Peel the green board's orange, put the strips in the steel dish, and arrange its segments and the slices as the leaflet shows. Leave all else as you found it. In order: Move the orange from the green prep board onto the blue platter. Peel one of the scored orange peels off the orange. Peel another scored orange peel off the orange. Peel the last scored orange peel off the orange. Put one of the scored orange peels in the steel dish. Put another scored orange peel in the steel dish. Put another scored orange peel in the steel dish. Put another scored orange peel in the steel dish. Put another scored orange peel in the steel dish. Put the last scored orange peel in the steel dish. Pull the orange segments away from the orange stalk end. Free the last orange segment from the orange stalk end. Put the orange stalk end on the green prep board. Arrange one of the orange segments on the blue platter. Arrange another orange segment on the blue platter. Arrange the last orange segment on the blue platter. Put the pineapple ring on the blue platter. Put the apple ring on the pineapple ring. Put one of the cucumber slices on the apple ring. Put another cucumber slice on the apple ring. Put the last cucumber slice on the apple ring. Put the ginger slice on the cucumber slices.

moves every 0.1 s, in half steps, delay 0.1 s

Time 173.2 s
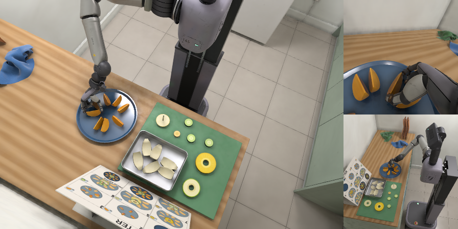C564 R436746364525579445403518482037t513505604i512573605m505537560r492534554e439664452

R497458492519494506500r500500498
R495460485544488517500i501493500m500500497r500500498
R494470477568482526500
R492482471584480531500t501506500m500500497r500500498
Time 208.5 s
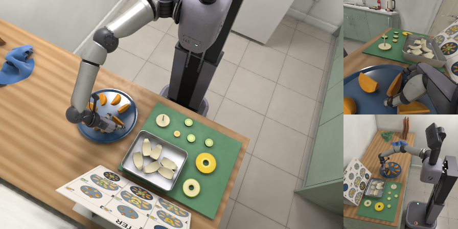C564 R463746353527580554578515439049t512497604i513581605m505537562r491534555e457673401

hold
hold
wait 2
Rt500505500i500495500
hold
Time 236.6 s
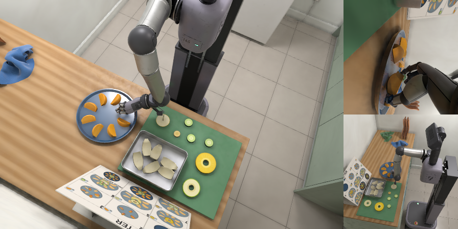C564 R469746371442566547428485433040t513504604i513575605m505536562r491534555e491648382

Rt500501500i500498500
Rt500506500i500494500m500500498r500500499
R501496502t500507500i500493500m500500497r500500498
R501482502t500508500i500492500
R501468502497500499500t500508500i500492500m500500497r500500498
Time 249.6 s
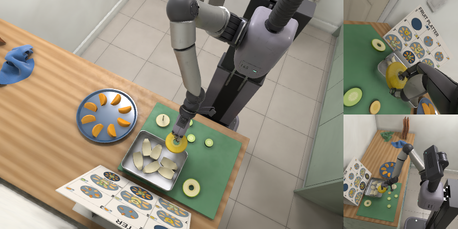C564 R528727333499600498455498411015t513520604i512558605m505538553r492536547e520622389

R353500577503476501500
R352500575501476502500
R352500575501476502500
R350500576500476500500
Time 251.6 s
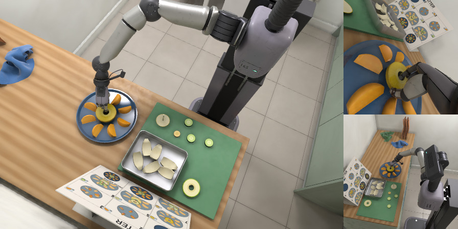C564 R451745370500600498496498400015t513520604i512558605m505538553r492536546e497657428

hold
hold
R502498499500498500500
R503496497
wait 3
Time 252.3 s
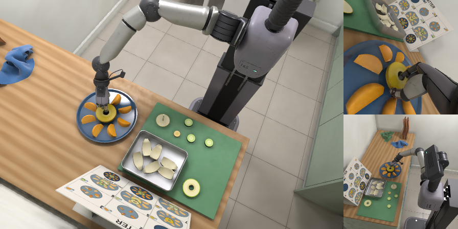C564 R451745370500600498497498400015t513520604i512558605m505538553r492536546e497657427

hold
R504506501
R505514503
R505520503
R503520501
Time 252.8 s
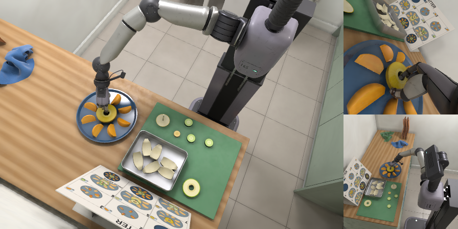C564 R451746370501600498497498400015t513520604i512558605m505538553r492536546e497657427

R503514501
hold
hold
hold
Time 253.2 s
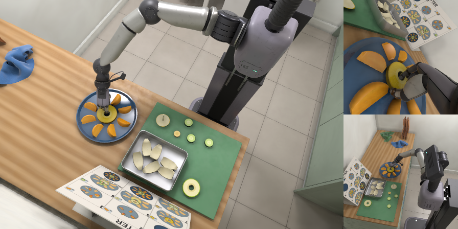C564 R451749370500600498497498400015t513520604i512558605m505538553r492536546e497659426

hold
Rt500507499i501493499
Rt499500500i500499500
Rt500499500i500501500
Rt500497500i500503500
Rt500497500i500504500
Rt500495500i500505500m500499502r500499502
Rt500497500m500499506r500498505
Rt500498500m500498506r500498505
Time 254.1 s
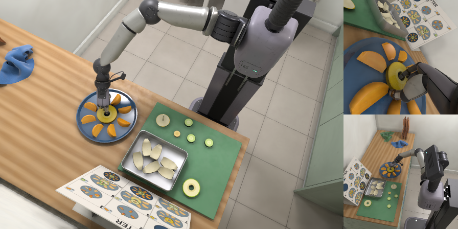C564 R451749370500600498497498400021t512516605i512563605m505537553r492536547e497659426

Rm500499506r500499505
Rm500501504r500500504
R502494499m500501503r500500504
R502484499m500501502
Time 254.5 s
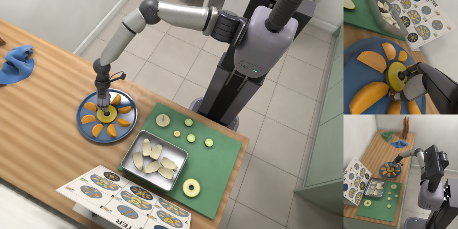C564 R451749370500600498497498400023t512514605i512565605m505536560r492534553e497659426

R502472499
R503462501
R503464501
hold
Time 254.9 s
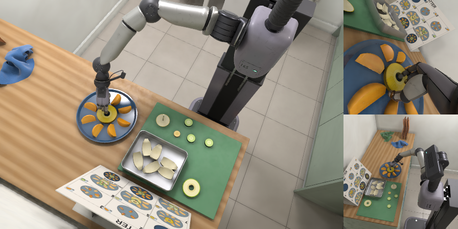C564 R451746370500600498497498400024t512514605i512565605m505537562r492534556e497657428

hold
hold
R502496499
hold
hold
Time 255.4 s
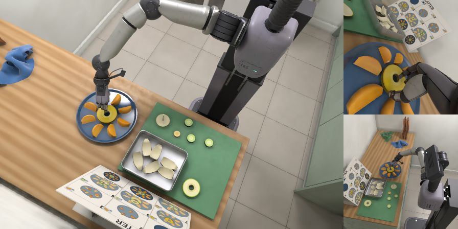C564 R451743370500600498497498400024t512514605i512565605m505537562r492534556e498656429

R504470499t500492500i500508500
R507442496t500483500i500516500
R521416480t500478499i501521499
R541410465
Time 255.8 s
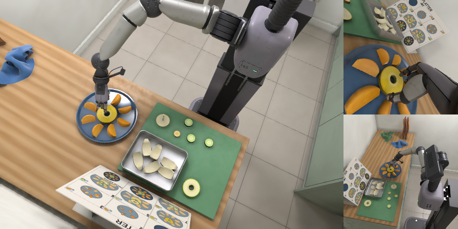C564 R451739370500600498497498400040t512503605i512576606m505537562r492534556e498654429

R568426439
R592450416
R612474399
R621488390
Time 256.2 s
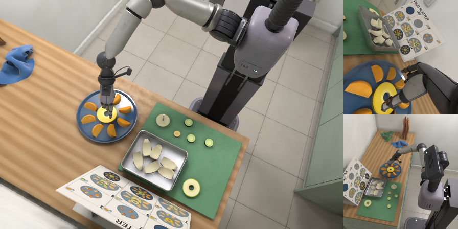C564 R463728358500600498497498400059t512491604i513587604m505537562r492534556e501640427

R626496386
R628498385
R628498385
R628498385
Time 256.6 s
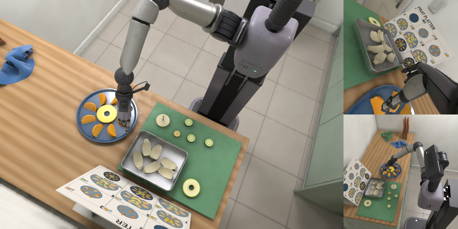C564 R480727343500600498497498400059t512491604i513587604m505537562r492534556e503635418

R628500385
R628500385
R630500385
R628500385
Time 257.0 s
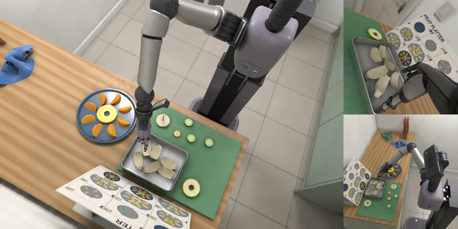C564 R499727325500600498497498400059t512491604i513587604m505537562r492534556e508631402

R630500385
R628500385
R628498385
R628500385
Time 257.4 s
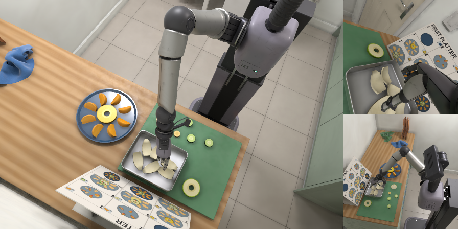C564 R518727308500600499497499400059t512491604i513587604m505537562r492534556e519628383

R626502386
R620510392
R603532411
R580552435
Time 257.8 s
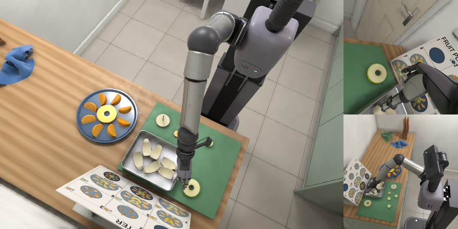C564 R536728291500600499497499400059t512491604i513587604m505537562r492534556e536630367

R549568463
R525568481
R510548492
R504526499
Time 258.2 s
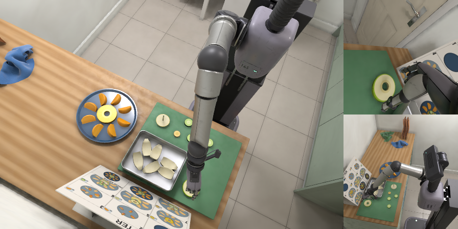C564 R544738284500600499497499400059t512491604i513587604m505537562r492534556e544639359

hold
R501502502
hold
hold
hold
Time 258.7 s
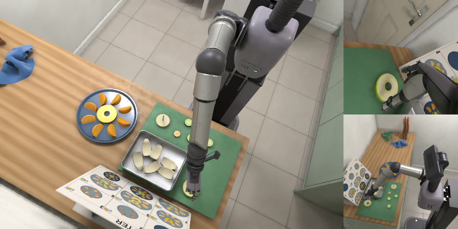C564 R544740284500600498497498400059t512491604i513587604m505537562r492534556e543642358

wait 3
R501498502
hold
hold
R503514501
R503528501
R503536501
R502536499
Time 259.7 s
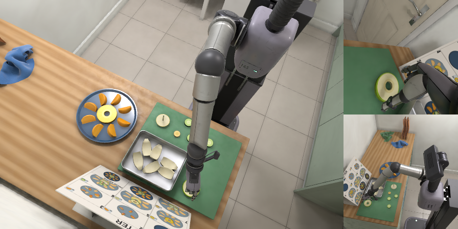C564 R544742284500600498497498400059t512491604i513587604m505537562r492534556e543643357

R502532499
R503528501
hold
R501510502
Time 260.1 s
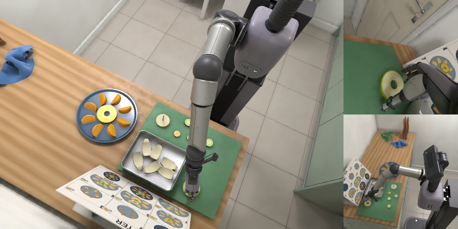C564 R544747284500600498497498400059t512491604i513587604m505537562r492534556e542648356

hold
hold
hold
hold
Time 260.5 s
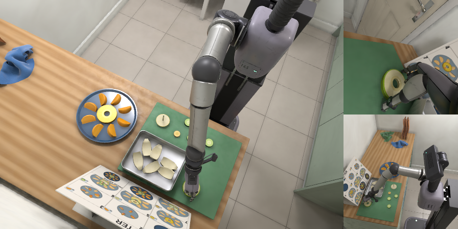C564 R544749284500600498497498400059t512491604i513587604m505537562r492534556e542649356

Rt500508501i499495501
hold
R503498501i500494500
Rt500504500i500495500
Rt500504500i500496500
Rt501500500i500499500
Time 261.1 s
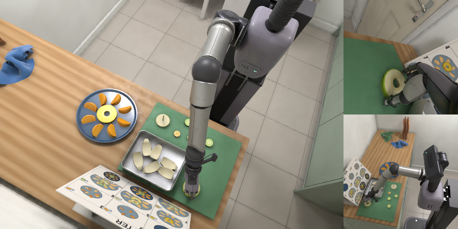C564 R544749284500600498497498400047t512499605i512580605m505537562r492534556e542649356

Rt500504501i500494501m500500499r500500499
Rt500508501i501490501m500500497r500500497
R503488501t500509501
R503470501t500509501m500500497
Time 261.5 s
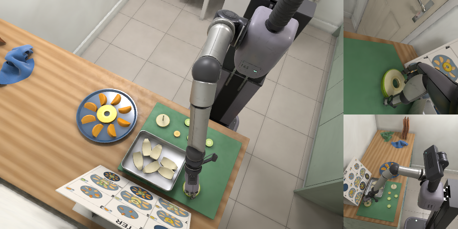C564 R544749284500600498497498400046t513499605i512578605m505537561r492534554e542649356

R501450502m500500497r500500498
R499436503r500500498
R492426509m500500497r500500498
R483418518
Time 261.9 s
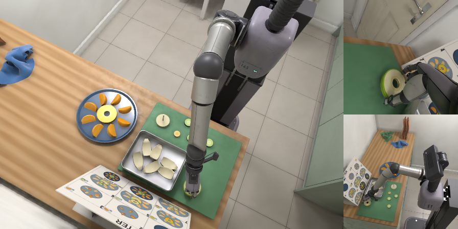C564 R544743284500600498497498400045t513499605i513578605m505537557r492534552e543644357

R462418536m500500498r500500498
R435428558i500492501m500500498
R410448579
R391468596m500501498r500501498
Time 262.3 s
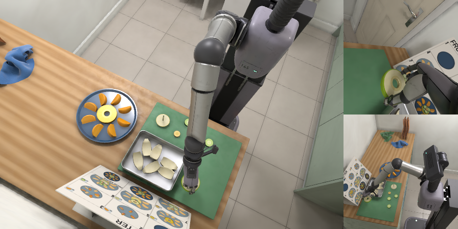C564 R538730289500600498497498400045t513500605i513578606m505537554r492534549e536632366

R379486606
R374494610
R373498612
R373498612r500501499
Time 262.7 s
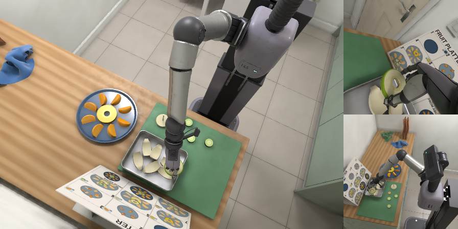C564 R521728303500600498497498400046t513500605i513578606m505538553r492535548e523629377

R374498614
R374500614e435516615
R373500612
R373500612
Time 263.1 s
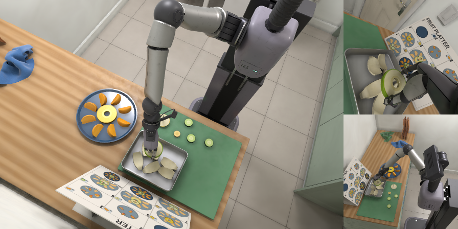C564 R501728320500600498497498400046t513500605i513578606m505538553r492536547e510631395

R373498610
R373498612
R373500612
R373500612
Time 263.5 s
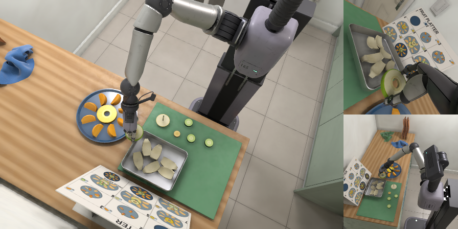C564 R481728337500600498497498400046t513500605i513578606m505538553r492536547e503635411

R374504610
R379512606
R398530591
R424554570
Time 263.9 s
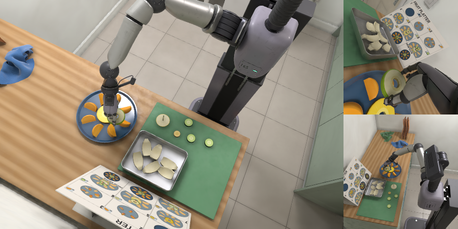C564 R461728353501600498498498400046t513500605i513578606m505538553r492536547e500642422

R452568546
R475574525
R489560512
R497538505
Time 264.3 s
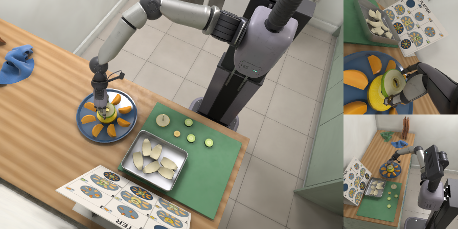C564 R451737362501600498498498400046t513500605i513578606m505538553r492536547e498652424

hold
hold
hold
hold
